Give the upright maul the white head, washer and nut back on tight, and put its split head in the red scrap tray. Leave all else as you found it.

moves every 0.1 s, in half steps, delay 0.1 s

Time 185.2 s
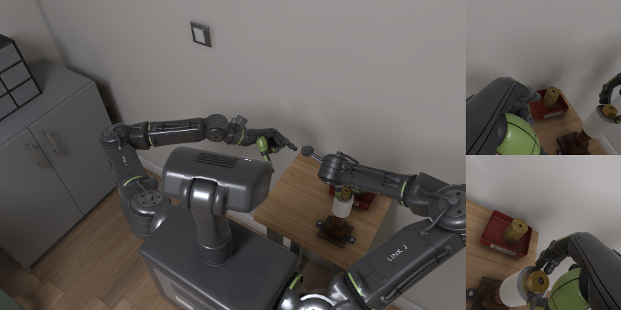C548 R568727417500600499569501572036t515521625i524572625m506572625r490540566l478539559e593650345 L524718445559562448434500425070t515512623i515398625m506456574r490460566l478461560e403696447

R501498496501408502500e533520428
R501498498501422502500
R502498499502428499500
R502500499502430499500
R502498499500432500500e521552488
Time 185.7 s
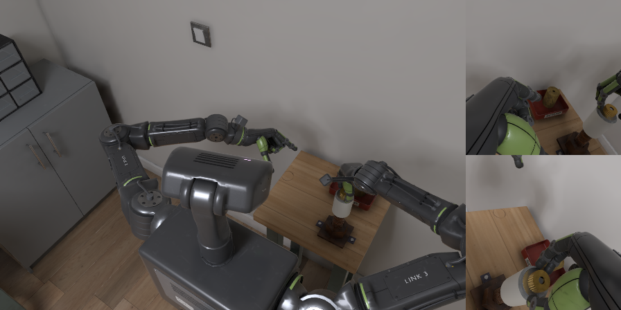C548 R568727417500600500495500600036t515521625i524572625m506572625r490540566l478539559e602656328 L524718445559562448434500425070t515512623i515398625m506456574r490460566l478461560e403696447

R501496498500434500500e526578497
R501498498500430500500e523582506
R501500498500424500500
R499500496500418500500
R498498499501406498500
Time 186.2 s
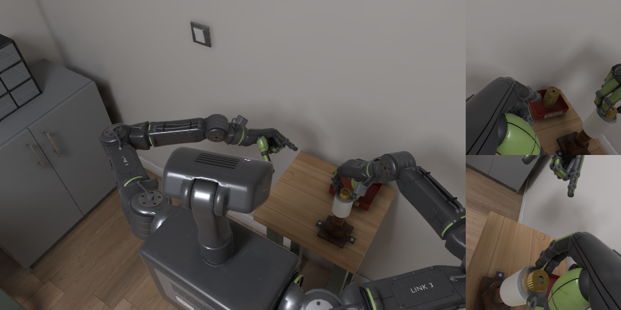C548 R568727417500600499433500574036t515521625i524572625m506572625r490540566l478539559e607673328 L525718445559562448434500425070t515512623i515398625m506456574r490460566l478461560e403697447

R499498498501396498500
R498500499500388500500e471520594
R498500499500386500500
R499498498499386498500e450502600
R499498496499386498500
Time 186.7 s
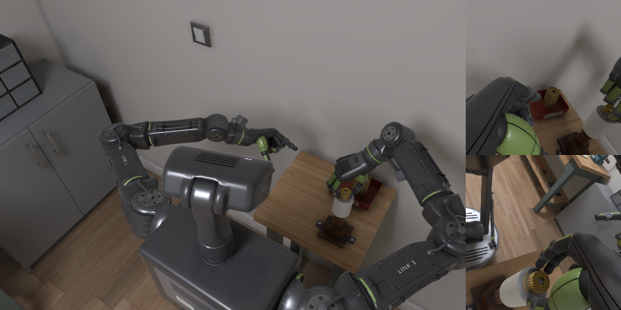C548 R568727417499600500404499471036t515521625i524572625m506572625r490540566l478539559e599681354 L524718445559562448434500425070t515512623i515398625m506456574r490460566l478461560e403696447

R499498496499386498500e440488586
R499500498501390496500t500504500i500497500m500496500e439458570
R501498498501426496500t500506500i500494500m500494500e458458541
R503496495499470496500t501507499i499497500m500497499r500500499
Rt500505500i500495500m500495500r500500501
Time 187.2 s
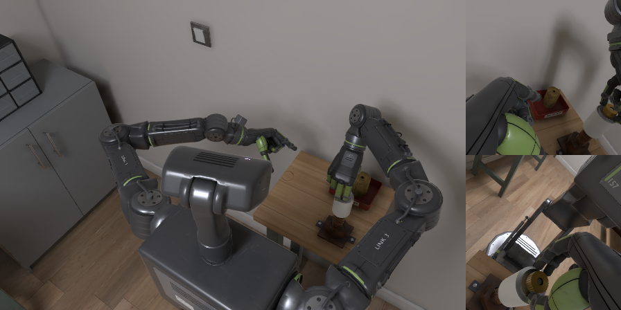C548 R567727417499600500450500413029t515525625i524569625m506568625r490540566l478539559e588675368 L524718445559561448434500425070t515512623i515398625m506456574r490460566l478461560e403696447

Rt500499500i500495500m500495500
R501498498m500496500r500500501
Rt501503500i500499500m500499500
Rt501514497i499498499m500498499r500500498l501500499
Rt502521494i499494498m500494497r500500497l501500497
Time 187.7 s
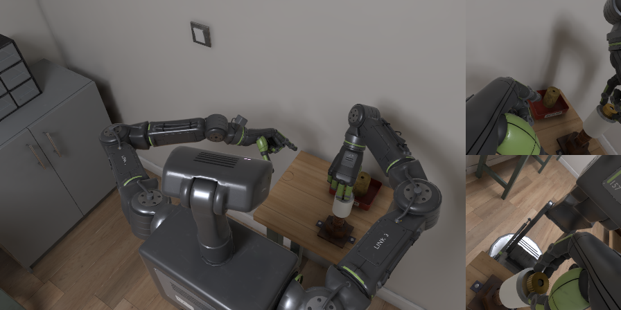C548 R568727417500600500451500413024t515526625i524565626m506565626r490540566l479539559e588675368 L524718445559562448434500425070t515512623i515398625m506456574r490460566l478461560e403696447

Rt502522493i499491497m499491496
R501498496500504500500t502517494r500500497l501500497
R501498496502538499500t501513497i499492498m500492498r500500497l501500497
R501498496502584501500t502513497r500500497e538502458
R501498496502608501500t502516496m500492497r500500497l500500498
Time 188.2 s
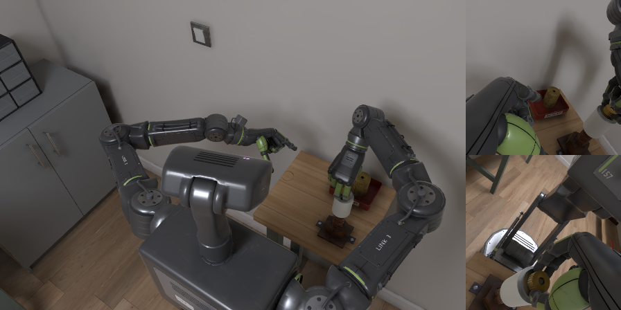C548 R568727417501600500434501425022t514528624i524564625m506565625r490540562l479539555e589675367 L524718445559561448434500425070t515512623i515398625m506456574r490460566l478461560e403696447

R501498496501614502500t503519495i498492498m499491497r500500497l500500498e553494418
R501498496501614502500t503521494i498491497m499490496l500501498
R501498498500612500500r500501498
R501498498502614499500r499501498l500501499e535480405
R499498496502614501500l500501499
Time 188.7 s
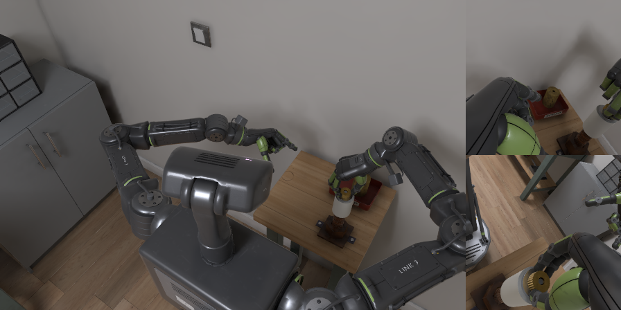C548 R568727417501600499402501522021t514528624i524564625m506565625r491541558l479540552e603674345 L524718445559562448434500425070t515512623i515398625m506456574r490460566l478461560e403696447

R499498496502602501500e509456429
R499496498502586501500r500501499l500501499
R499496498502578499500
R498498499502570499500t503514496i499493498m500493497e475430486
R498498499501560502500r500502499e465420500
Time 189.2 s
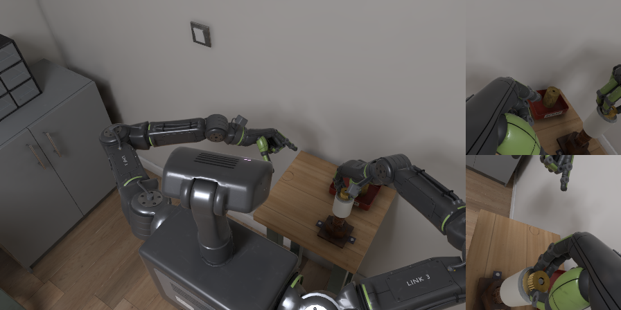C548 R568727417501600500454500589022t514528624i524565625m506565625r490542557l478541551e604661327 L524718445559562448434500425070t515512623i515398625m506456574r490460566l478461560e403697447

R499496496501556502500
R499498496500556500500t502514496e468448513
R499498496500558500500e489488514
R499498498500562500500e507516517
R502498499500566500500e514532525
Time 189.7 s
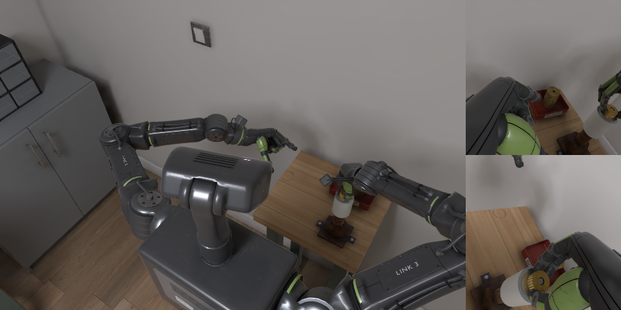C548 R567727417500600500507500600022t515528624i524565625m506565625r490543556l478541551e597646329 L524718445559562448434500425070t515512623i515398625m506456574r490460566l478461560e403697447

R502498499501574502500e512538540
R499498498501592502500e490520565
R498498499500606500500t502516495i498492498m500492497
R498498499500614500500t502518495i498491498m500491497
R499496498500616500500t502520494i498490497m500490496e437484593
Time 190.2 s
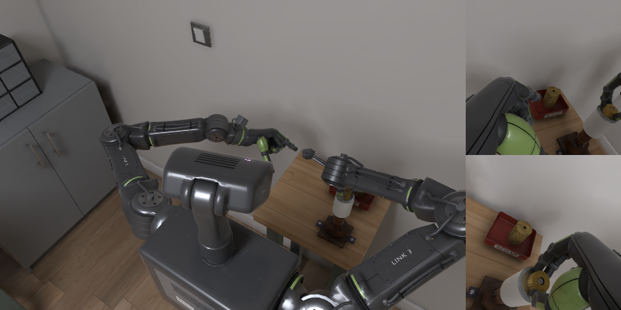C548 R568727417499600500579501561022t515528624i524565625m506565625r490543556l478541551e595652343 L525718445559562448434500425070t515512623i515398625m506456574r490460566l478461560e403697447

R499498498500614500500
R501498498498614501500t503520494e437496577
R501496496498614501500
R501496496500594500500t502512497i499494499m500494498
R501496496500550500500t500502500i500499500m500499500
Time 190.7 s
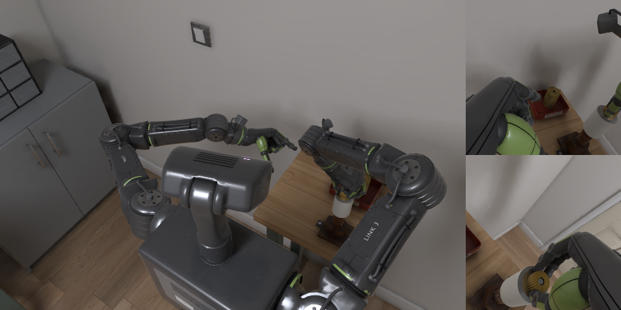C548 R567727417500600500591500460022t514528624i524564625m506565625r490543556l478541551e580651365 L524718445559562448434500425070t515512623i515398625m506456574r490460566l478461560e403696447

Rt500498500i500502500m500502500
Rt500497500i500504500m500504500
Rt500494500i500507500m500506500r500499501l500499501
Rt501495500i500506500r500499502l501497503
Rt501497500m500503500r500498506l500498505
